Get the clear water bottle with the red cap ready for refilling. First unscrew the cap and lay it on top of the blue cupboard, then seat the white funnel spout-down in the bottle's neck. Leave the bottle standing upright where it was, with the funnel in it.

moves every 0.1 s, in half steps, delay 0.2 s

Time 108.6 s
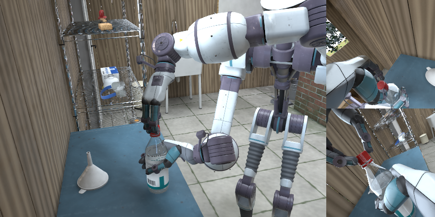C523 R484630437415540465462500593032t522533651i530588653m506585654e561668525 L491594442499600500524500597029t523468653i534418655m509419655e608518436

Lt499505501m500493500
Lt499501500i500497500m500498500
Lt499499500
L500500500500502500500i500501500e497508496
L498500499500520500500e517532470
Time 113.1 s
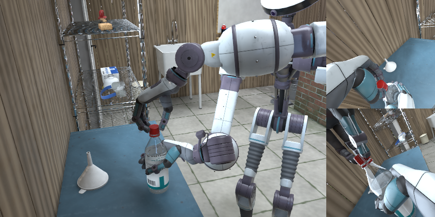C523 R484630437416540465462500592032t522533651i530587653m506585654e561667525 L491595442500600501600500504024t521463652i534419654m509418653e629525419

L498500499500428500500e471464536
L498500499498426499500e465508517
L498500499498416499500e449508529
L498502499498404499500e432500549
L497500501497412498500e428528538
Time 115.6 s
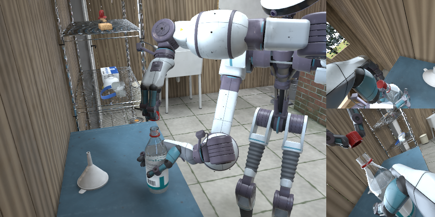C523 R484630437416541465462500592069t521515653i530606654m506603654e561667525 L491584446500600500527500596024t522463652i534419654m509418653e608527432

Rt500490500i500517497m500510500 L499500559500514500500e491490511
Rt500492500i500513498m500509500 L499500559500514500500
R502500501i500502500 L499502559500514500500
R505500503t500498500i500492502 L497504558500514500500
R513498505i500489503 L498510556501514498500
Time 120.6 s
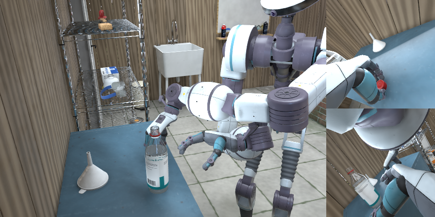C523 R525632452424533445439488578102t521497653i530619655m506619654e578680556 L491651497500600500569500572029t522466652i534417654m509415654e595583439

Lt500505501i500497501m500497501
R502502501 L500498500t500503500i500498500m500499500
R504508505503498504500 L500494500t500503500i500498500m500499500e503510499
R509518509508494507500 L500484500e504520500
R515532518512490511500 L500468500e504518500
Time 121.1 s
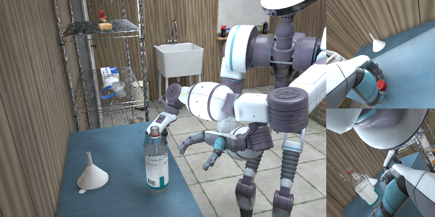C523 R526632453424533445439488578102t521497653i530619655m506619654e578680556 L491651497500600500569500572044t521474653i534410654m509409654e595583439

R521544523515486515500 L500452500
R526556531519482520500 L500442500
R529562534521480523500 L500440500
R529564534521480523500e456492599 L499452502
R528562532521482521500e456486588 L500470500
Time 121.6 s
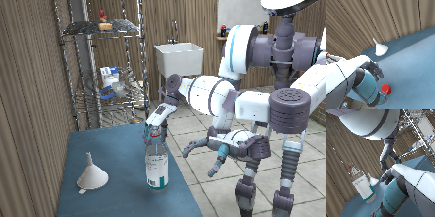C523 R530641457426531441433471569102t521497653i530619655m506619654e573681573 L491641496500600500569500572047t521476653i534408654m509408654e596584438

R524556527519484520500
R520546522516486516500
R514532517512490511500 L500502500
R508518511508494507500
hold
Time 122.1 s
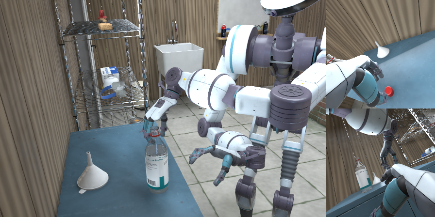C523 R538658466430529434432446549102t521497653i530619655m506619654e564678595 L491634497500600500569500572047t521476653i534408654m509408654e596580438

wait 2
R500500500
Lt500502501i499496501m500502499
Lt500512502i497486503m499516490
Lt500523501i493474501m498534468
Lt500529499i490471498m499534454
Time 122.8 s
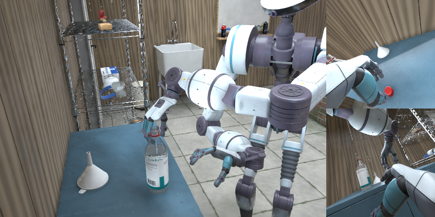C523 R539659467431529434432443546102t521497653i530619655m506619654e562677598 L491634497500600500569500572047t521476653i534408654m509408654e596580438

Lt500524498i491478496m500518457
Lt500516497i494488497m501505476
Lm501502489
Lm501501493
Lt500498500i500501500
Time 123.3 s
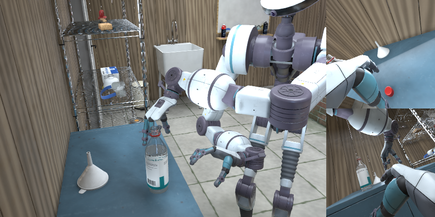C523 R539659467431529434432443546102t521497653i530619655m506619654e562677598 L491634497500600500569500572082t521511653i522372653m508445601e596580438

L499498502498502499500t500492501i500503501
L496498503494506499500t500489501i500506501
L491496504486514497500t500488501i500507500
L484492507478522495500t500489500i500509500e481460514
L480490512472530493500t500489500i500509500e477476521
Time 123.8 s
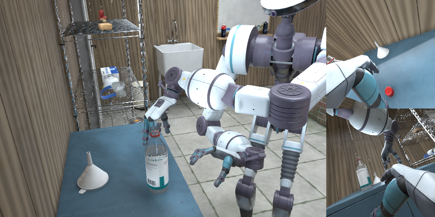C523 R539659467431529434432443546102t521497653i530619655m506619654e562677598 L490634497500600498571501571074t521506653i522377655m509446594e595579438

L477490512464536491500t500489500i500510500e478512527
L474492510459540491500t500489500i500511500e480522528
L467492507458544493500t500489500i500511500e486524522
L460496498460546494500t500490500i500511500e494538515
L453502490463548493500t500491500i500511500e502542508
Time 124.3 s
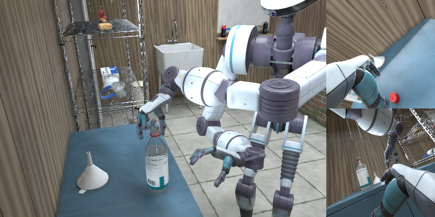C523 R539659467431529434432443546102t521497653i530619655m506619654e562677598 L485631498502595468589513545048t521488653i522393655m509446594e589577444

L443502480466550495500t500499500i500503500m500500499e509536500
L438506472468552496500t501488498i501513498m500500497e514528492
L435508464468552496500t500501500i500502500m500500499e516528488
L434504459466550499500t500500501i500502500e515514485
L434498454464548503500t500503501i500497501e516514484
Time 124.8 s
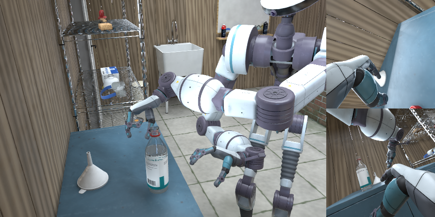C523 R539659467431529434432443546102t521497653i530619655m506619654e562677598 L470630493486579440599513495030t521477653i522407655m509446592e589586447

L436492451462546506500i500499500e519524486
L442494447463540509500e519522486
L446496445467534509500e515510485
L455500450475526509500e512520491
R500500500 L463502459482518508500e509522496
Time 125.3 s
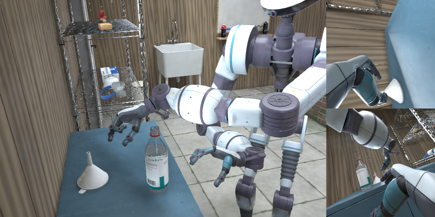C523 R539659467431529434432443546102t521497653i530619655m506619654e562677598 L451628481457554428587504452029t522476653i522408655m509446592e592590444

L474504472490512506500e503510499
L485506482496506503500e502504501
L492504489
hold
hold
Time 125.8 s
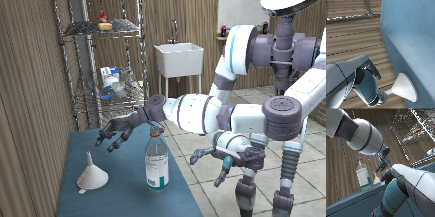C523 R539659467431529434432443546102t521497653i530619655m506619654e562677598 L441628471444541428579500439029t522476653i522408655m509446592e594592443

hold
L495504493
L487508486
L478516474
L471520466
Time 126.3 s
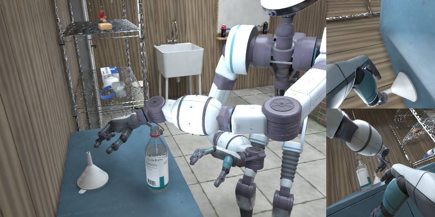C523 R539659467431529434432443546102t521497653i530619655m506619654e562677598 L440629469444541428579500439029t522476653i522408655m509446592e594593444

L467522461
L469522462t500498500i500501500
L475518468t500495500i500504500
L480514478t500495500
L489508487t499495500i500504500
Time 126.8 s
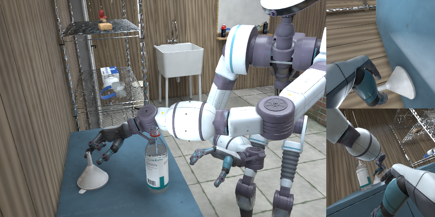C523 R539659467431529434432443546102t521497653i530619655m506619654e562677598 L432635460444541428579500439028t522475653i522408655m509446592e591594448

L495506493t499496500i500504500
Lt500496500i501504500
Lt500499500i500501500
L500500500t501494499i501505499m500500499
Lt500499500i500501500m500500501
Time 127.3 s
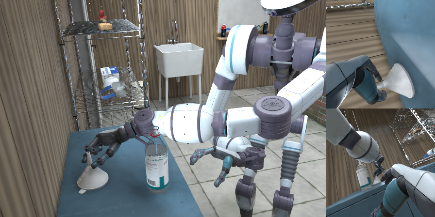C523 R539659467431529434432443546102t521497653i530619655m506619654e562677598 L430636457444541428579500439017t521468653i523415655m509446592e589595450

Lt500496500i500504500
hold
Lt500496500i500504500
Lt500496500i501504500
Lt500496500
Lt500496500i501504500
Lt500496500i500503500
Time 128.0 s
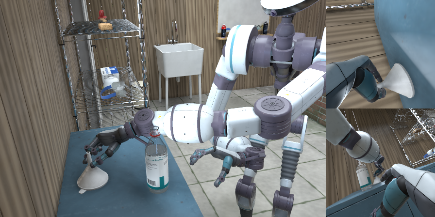C523 R539659467431529434432443546102t521497653i530619655m506619654e562677598 L430636457444541428579500439008t522462653i524421655m509446593e589595450

Lt500496500i500503500
Lt500496499i500504499m500500499
Lt501488496i502512496m500500497
Lt502480493i503520493m500501496
Lt502479492i504521492m500500496
Lt502478492i504521492m500500496
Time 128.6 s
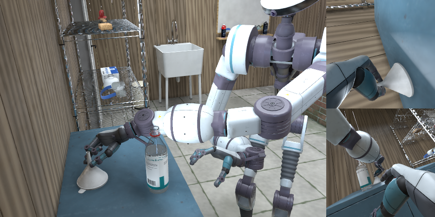C523 R539659467431529434432443546102t521497653i530619655m506619654e562677598 L430636457444541428579500439002t522457653i524424654m509446591e589595450

Lm500500496
Lt502479493m500500496
Lm500500496
hold
L500500500m500500496
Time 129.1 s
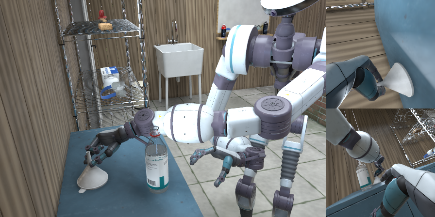C523 R539659467431529434432443546102t521497653i530619655m506619654e562677598 L430636457444541428579500439001t522457653i525425654m509446585e589595450

L500494500e497486496
L500486500
L501472498501500498500m500499498
L504460497505500498500
L510444499516498500500
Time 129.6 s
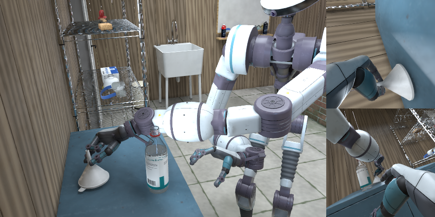C523 R539659467431529434432443546102t521497653i530619655m506619654e562677598 L430634457444541428579500439000t521456653i525425654m509446580e589593449

L519434499529498498500t504485496i501514496m500499499
L528426495543498497500t504488497i500511497
L533422493552496497500t505486495i501513496
L539422492561496497500t504483494i502516495e537458450
L542422491568496497500t504480493i503518494e542438445
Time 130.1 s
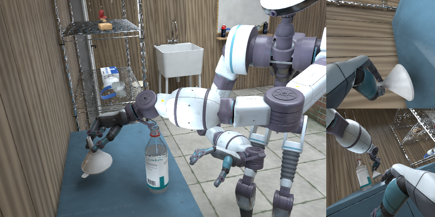C523 R539659467431529434432443546102t521497653i530619655m506619654e562677598 L435618457446559440580515442002t521457653i524425654m509444578e593584442

L544424490571496496500t503479492i503521492e546426446
L545424489571496496500e545436452
L545428489570496493500e548462458
L545432489572498494500e546484462
L545438489571500496500e544516467
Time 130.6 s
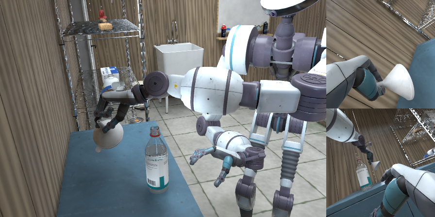C523 R539659467431529434432443546102t521497653i530619655m506619654e562677598 L447599457450585484584542464000t521456652i524426654m509444578e604569428

L546444487571502496500e541550475
L545454489571506496500e534574485
L545462489571508496500
L544470490571508496500
L544470490570510498500
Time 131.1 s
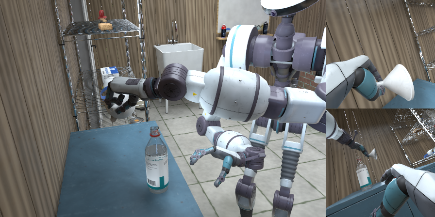C523 R539659467431529434432443546102t521497653i530619655m506619654e562677598 L460583457454579540585552495000t521456652i524426654m509444578e616575420

L544474490570510498500
L544478490571510496500e522588514
L545488486572508494500e525586516
L543500476572508494500e527588522
L542512466571508492500
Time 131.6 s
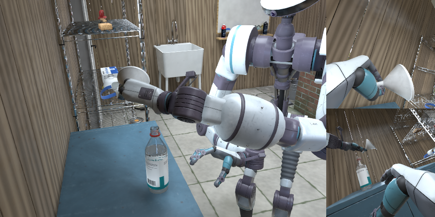C523 R539659467431529434432443546102t521497653i530619655m506619654e562677598 L472573456461539583588544520000t521456652i524426654m509444578e623598421

L540524461570506489500
L539534458569506488500
L539538458564506488500
L538538461554504489500
L534534468542502491500t504483494i503517494
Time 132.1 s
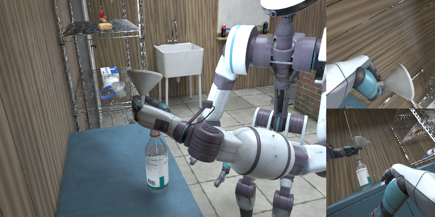C523 R539659467431529434432443546102t521497653i530619655m506619654e562677598 L484575447467484593592517536000t521456652i524426654m509444578e631620427

L527530481529502493500t504481494i503519493
L519522486518502496500t504487496i502513496
L511516492t503493498i501508498
L505510498
Lt501492498
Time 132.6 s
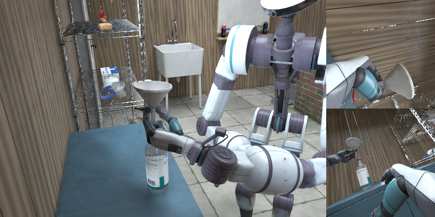C523 R539659467431529434432443546102t521497653i530619655m506619654e562677598 L491581440466460585593500537001t522456652i524425654m509444578e640634432

L502502501
hold
hold
L499502502503500499500
L497506505504500497500
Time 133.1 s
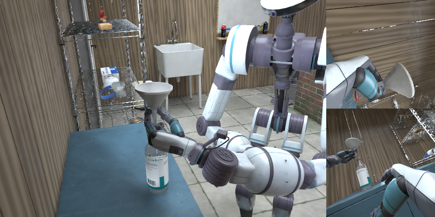C523 R539659467431529434432443546102t521497653i530619655m506619654e562677598 L492582440467460585593500536002t522457653i524425654m509444578e641635433

L495510509504500497500
L496512511506500497500
L497516510506500497500
L497518505504500497500
L499520502
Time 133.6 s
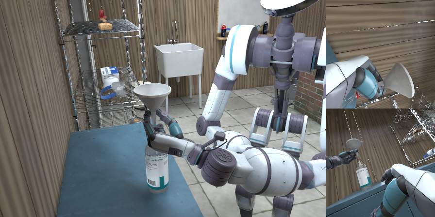C523 R539659467431529434432443546102t521497653i530619655m506619654e562677598 L491585442466457583593496536002t522457653i524425654m509444578e641636434

L500524500
L500524500
L500524500
L500522500
L500522500
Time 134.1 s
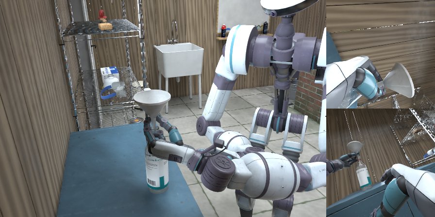C523 R539659467431529434432443546102t521497653i530619655m506619654e562677598 L491591442465456583593495536002t522457653i524425654m509444578e641639436

L500516500
L500510500
L500504500
hold
hold
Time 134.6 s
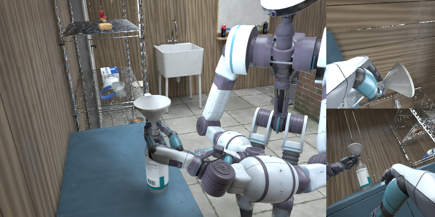C523 R539659467431529434432443546102t521497653i530619655m506619654e562677598 L491595442466456583593495536002t523457653i524425654m509444578e641641439

Lt500493498i501507498
Lt500498499i500502499
Lt500501500i500499500
hold
Lt500501500i500499500
